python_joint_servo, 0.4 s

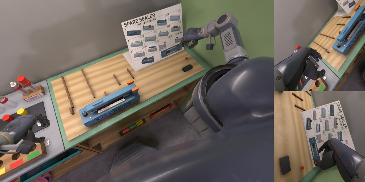R joints 83 63 -61 57 84 -70 -84, 474 -604 157, 21 -26 -94, 78 62 0, 15, tips 15 25 124, 15 68 126, 6 43 74, -10 40 66, -21 39 59. L joints 92 68 -101 132 54 -62 21, 362 223 187, 0 0 -100, -93 38 0, 38, tips 15 -21 124, 24 -74 125, 6 -73 125, -10 -40 66, -21 -39 59. Torso joints 617. Base. Head -30 60. Camera 90 -34 681, 43 -25 -87, -50 -87 0
right.servo_j([1.440, 1.099, -1.066, 0.993, 1.463, -1.220, -1.467])
right.gripper.move(0.015)
right.move_thumb(0.015, 0.025, 0.124)
right.move_index(0.015, 0.068, 0.126)
right.move_middle(0.006, 0.043, 0.074)
right.move_ring(-0.010, 0.040, 0.066)
right.move_little(-0.021, 0.039, 0.059)
left.servo_j([1.612, 1.194, -1.764, 2.312, 0.948, -1.075, 0.370])
left.gripper.move(0.038)
left.move_thumb(0.015, -0.021, 0.124)
left.move_index(0.024, -0.074, 0.125)
left.move_middle(0.006, -0.073, 0.125)
left.move_ring(-0.010, -0.040, 0.066)
left.move_little(-0.021, -0.039, 0.059)
torso.move(0.617)
base.move(0.000, 0.000, 0.000)
head.move(-0.524, 1.046)

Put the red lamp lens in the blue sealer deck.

right.servo_j([1.352, 1.037, -1.048, 0.728, 1.423, -0.980, -1.538])
right.move_thumb(0.015, 0.026, 0.125)
left.servo_j([1.612, 1.195, -1.762, 2.313, 0.949, -1.076, 0.370])
left.move_thumb(0.015, -0.020, 0.124)
left.move_ring(-0.010, -0.040, 0.065)
